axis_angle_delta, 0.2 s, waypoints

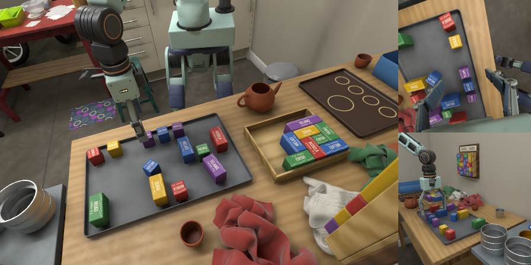R 546 -150 903, 1 0 -100, -95 -32 -1, 112. Camera 982 67 1352, -65 -7 -75, -2 100 -8

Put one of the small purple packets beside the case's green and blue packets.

position: 0.0 0.2 -0.8; gripper: 7.2
